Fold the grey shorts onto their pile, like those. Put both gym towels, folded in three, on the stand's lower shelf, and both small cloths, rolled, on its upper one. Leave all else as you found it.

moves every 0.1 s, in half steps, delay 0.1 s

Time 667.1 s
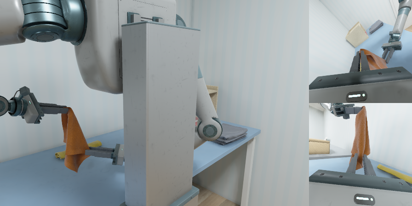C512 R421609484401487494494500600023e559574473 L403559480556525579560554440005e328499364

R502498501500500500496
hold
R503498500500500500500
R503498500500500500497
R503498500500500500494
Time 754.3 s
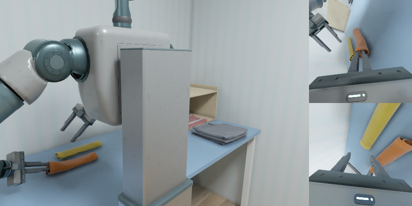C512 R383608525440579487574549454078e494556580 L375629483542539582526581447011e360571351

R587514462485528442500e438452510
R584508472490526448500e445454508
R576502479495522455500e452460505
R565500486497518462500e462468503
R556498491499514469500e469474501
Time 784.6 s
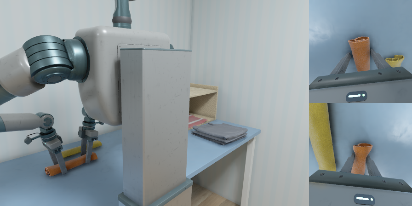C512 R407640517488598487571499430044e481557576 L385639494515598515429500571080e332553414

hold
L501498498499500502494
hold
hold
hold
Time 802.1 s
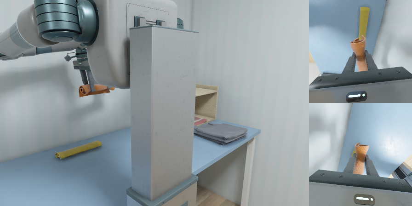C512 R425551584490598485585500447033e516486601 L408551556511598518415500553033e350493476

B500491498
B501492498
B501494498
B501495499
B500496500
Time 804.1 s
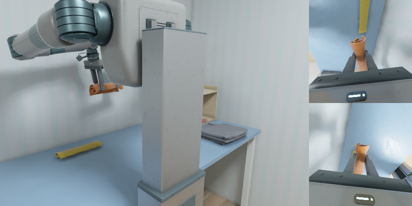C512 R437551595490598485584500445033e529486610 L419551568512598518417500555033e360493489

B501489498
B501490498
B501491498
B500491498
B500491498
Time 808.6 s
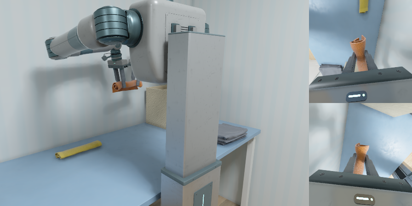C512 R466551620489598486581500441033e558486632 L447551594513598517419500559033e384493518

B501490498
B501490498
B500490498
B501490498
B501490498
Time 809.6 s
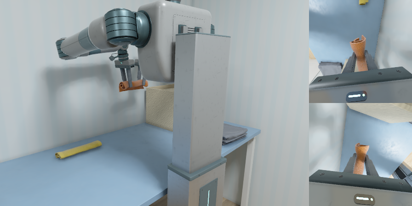C512 R476551629489598486580500440033e568486638 L457551603513598517420500560033e392493527

B501495499
B500497499
hold
B500499500
B500498500
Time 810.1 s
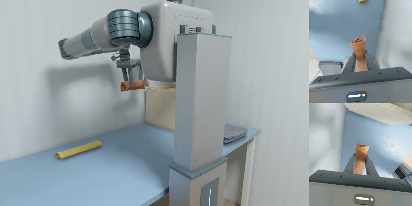C512 R478551630489598486580500440033e570486640 L458551605513598517420500560033e394493529

B500497499
B500496499
B501495499
B501493499
B501492498
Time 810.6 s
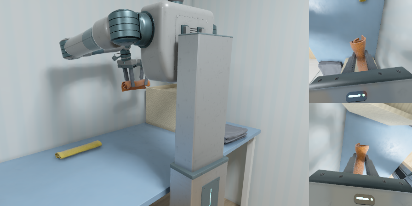C512 R479551631489598486580500440033e572486641 L460551606513598517420500561033e395493531

B500491498
B500491498
B501490498
B501490498
B501490498
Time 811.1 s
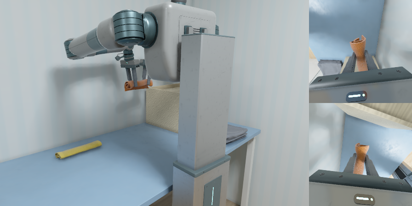C512 R484551635489598486579500439033e576486644 L465551609513598517421500561033e399493535

B500490498
B500490498
B501490498
B501491498
B500493498
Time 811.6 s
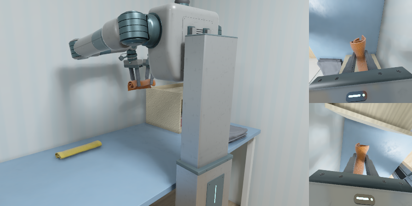C512 R489551639489598486579500439033e582486647 L469551614513598517421500562033e403493540

B500494498
B501495499
B501496500
hold
hold
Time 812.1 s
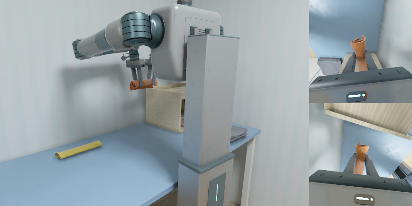C512 R492551642489598486579500438033e584486649 L472551616513598517422500562033e406493543

B500499499
B500497499
B500496499
B500495499
B500493499
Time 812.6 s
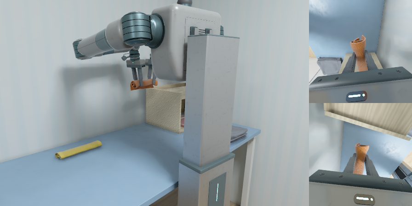C512 R493551642489598486578500438033e586486650 L473551617513598517422500562033e407493544

B500492498
B501492498
B501491498
B501490498
B500490498
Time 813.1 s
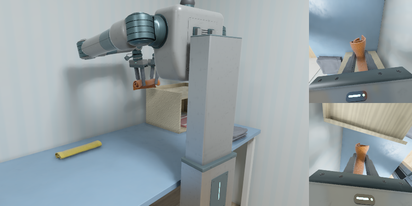C512 R497551646489598486578500437033e590486652 L477551620513598516422500563033e410493547

B501490498
B501489498
B501490498
B500491498
B500491498
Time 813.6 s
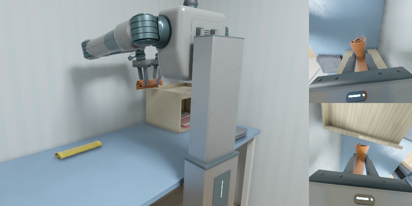C512 R503551650489598486578500437033e595486656 L483551625514598516423500563033e415493552

B500492498
B501494499
B501495499
B500496499
B500497499
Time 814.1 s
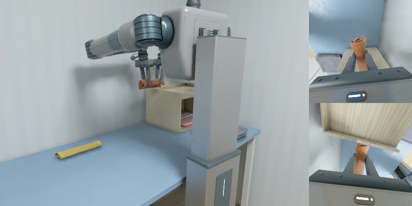C512 R506551652488598487577500436033e599486658 L486551627514598516423500564033e418493555

hold
hold
B500499500
B500497499
R500498497 B500495499
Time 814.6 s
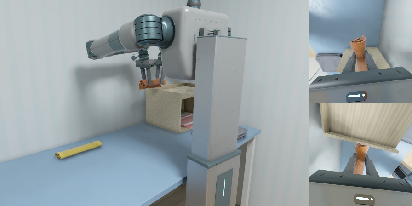C512 R507551653489598487577500436033e600486658 L487551628514598516423500564033e419493556

B500494499
B500493499
B501492498
B501492498
B501491498
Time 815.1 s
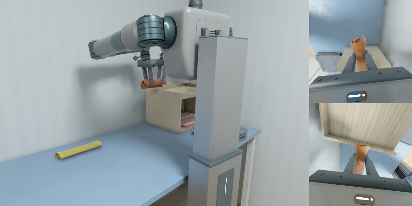C512 R511551655488598487577500436033e604486660 L490551631514598516423500564033e422493559

B500490498
B500490498
B501490498
B501489498
B501489498
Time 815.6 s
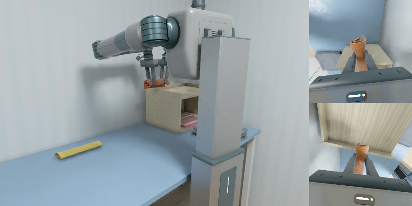C512 R516551659488598487576500435033e609486663 L495551634514598516424500565033e426493564

B500490498
B501491498
B501491498
B501491498
B500492498
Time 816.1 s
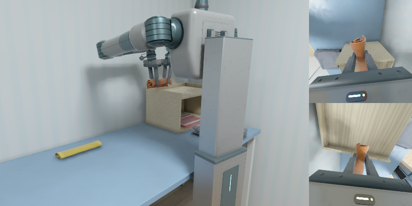C512 R521551663488598487576500435033e614486666 L500551639514598516424500566033e430493568

B500493498
B500495499
B500496499
B500497499
hold
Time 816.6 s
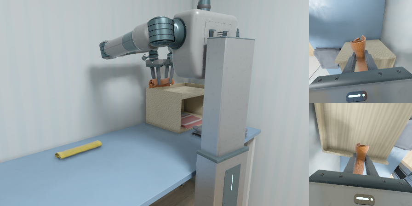C512 R525551665488598487575500434033e617486668 L504551641514598516425500566033e433493571

B500499500
hold
B500498500
B501496499
B501494499
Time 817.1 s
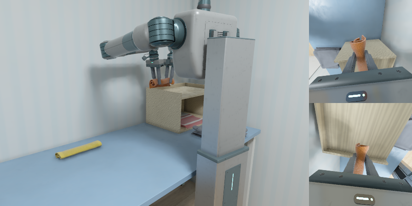C512 R525551666488598487575500434033e618486669 L504551641514598516425500566033e434493571

B500493499
B500492498
B501491498
B501491498
B500490498
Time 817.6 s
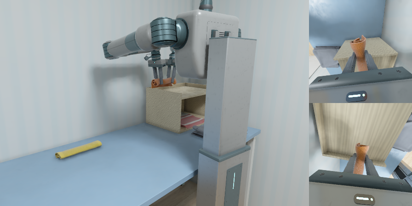C512 R529551669488598487575500434033e622486671 L508551644514598516425500567033e438493575

B500490498
B501490498
B501490498
B501490498
B501490498
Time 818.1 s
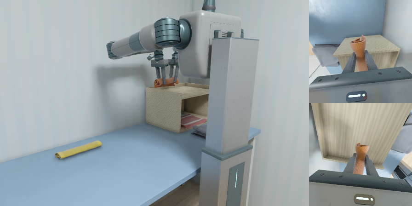C512 R535551672488598487574500433033e628486674 L513551648514598516426500567033e442493579

B500491498
B500492498
B500494498
B501495499
B500496500
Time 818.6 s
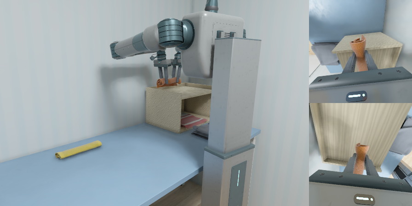C512 R540551675488598487574500433033e632486676 L518551652514598516426500568033e446493583

hold
B500499499
B501499499
B501497499
B500495499
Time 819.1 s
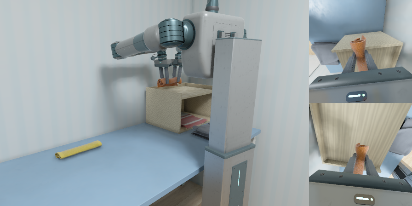C512 R540551676488598487574500433033e633486677 L519551652515598516426500568033e447493584

B500493499
B500491498
B501489498
B501487498
B501486497
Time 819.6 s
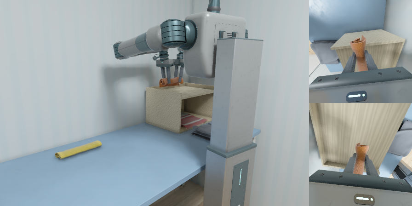C512 R545551679488598487573500432033e638486679 L523551655515598515427500568033e451493587

B501485496
B501484497
B501484497
B501483496
B501483496
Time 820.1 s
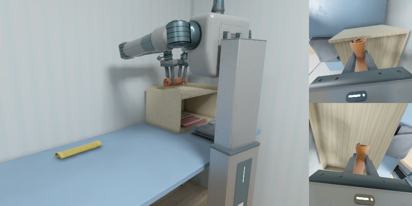C512 R553551684488598487573500431033e646486684 L531551661515598515428500569033e458493594

B501484497
B501484497
B501485496
B501486497
B501488497
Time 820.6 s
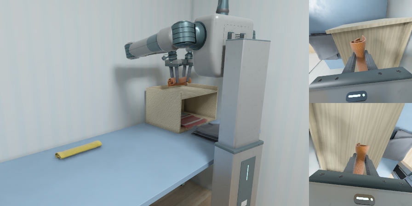C512 R562551690487598487572500430033e655486688 L540551667515598515429500570033e466493601

B501489498
B500490498
B500492499
B500495499
B500497499
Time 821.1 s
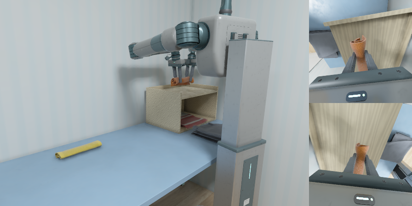C512 R568551694487598488571500430033e661486691 L546551671515598515429500571033e471493605

hold
hold
hold
hold
hold
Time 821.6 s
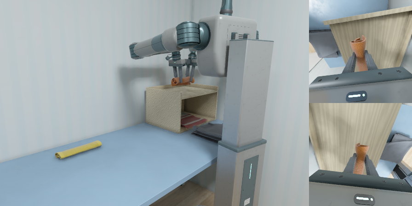C512 R569551694487598488571500430033e662486691 L546551671515598515429500571033e472493606

R496508502 L496508502
R489518507 L489518507
R484526510 L483526512
R482528513 L480530512
R482530513 L482530513
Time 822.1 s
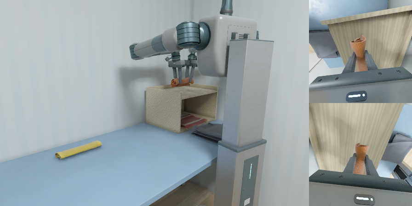C512 R568554695487598487571500430033e660488691 L545553672515598515429500571033e472494605

R482528513 L483530512
R483528515 L483528515
R483528515 L483528515
R482528513 L482526513
R480526515 L480526515
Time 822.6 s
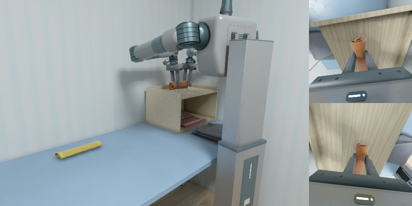C512 R564560699488598487571500430033e656491692 L542560676515598515429500571033e472498605

R479524517 L479526517
R479524517 L478524518
R478522518 L478522518
R477520520 L478520518
R477516520 L477518520
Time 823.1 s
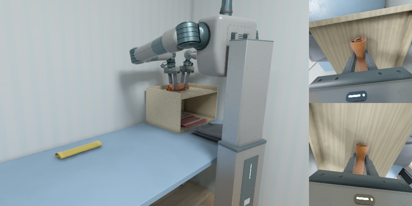C512 R560566703488598487571500430033e651494692 L538565680515598515429500571033e473500604

R477514520 L477516520
R483508515 L482510513
hold
hold
hold
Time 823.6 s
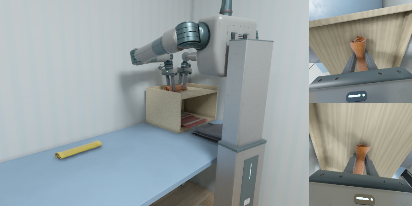C512 R556569707488598487571500430033e646496692 L534569684515598515429501571033e474502605

hold
hold
R498498496
hold
L498496496
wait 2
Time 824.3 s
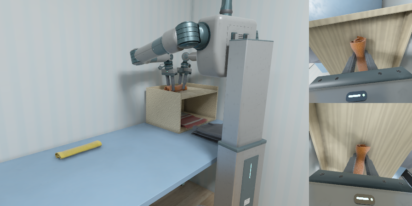C512 R556569707487598488571500430033e646496692 L533569684515598515429500571033e473502604

hold
hold
R498498499 L498500499
R497500500 L494502501
R493502502 L493502502
R492504504 L492504504
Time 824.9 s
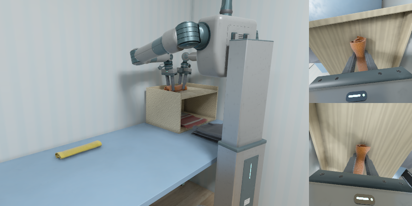C512 R556569707487598488571500430033e646496692 L533569684515598515429500571033e473502604

R492504504 L492504504
R493504505 L492504504
R493502505 L492502504
R493502505 L492502504
R492502504 L492502504
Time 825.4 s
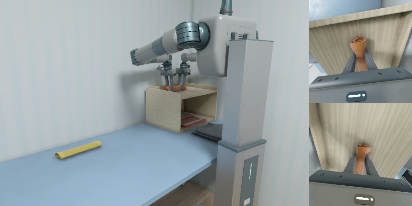C512 R554570709487598488571500430033e644496692 L531570686515598515429500571033e474502605

R492504504 L492504504
R493502502 L493502502
R494502501 L494502501
hold
hold
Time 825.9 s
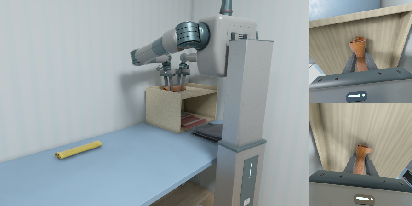C512 R553571710487598487571500430033e642497692 L530571687515598515429500571033e474503605

hold
R500492497500500500509 L500494497500500500509
R500488497500500500516 L500490497500500500516
R500486497 L501488496
R501486496500500500507 L501488496500500500507
R502488494e496490502 L501490496
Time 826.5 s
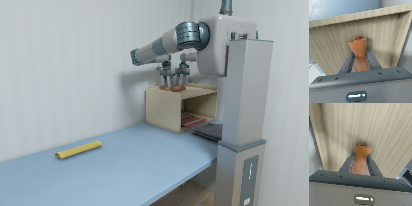C512 R553570710487598487571500430056e642496692 L530570687515598515429500571056e474502605

R502488494500500500507 L501490496500500500507
R501490496 L501490496
R501490496500500500507 L501490496500500500507
R501490496 L501490496
R501490496500500500508 L501490496500500500508
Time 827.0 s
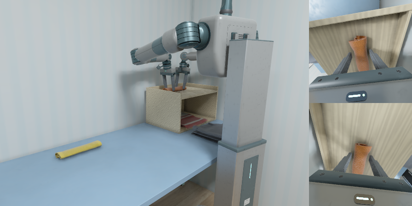C512 R553568710487598487571500430070e643495692 L530568687515598515429500571070e474501605

R499488494 L501490496
R501488496501500498505 L499488494501500498505
R502482497 L498482493
R503474500 L496472492e494482501
R504464501 L496462489
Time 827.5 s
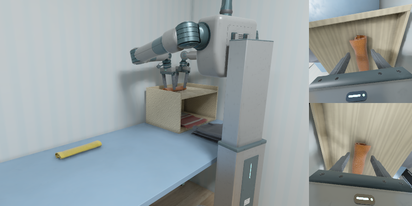C512 R554566710488598488571500430083e643494692 L530566687516598515429500571083e473501605

R507456501502500501505 L494456488500500500505
R509452502 L496452486
R509454502 L494452488
R507466501 L496464489
hold
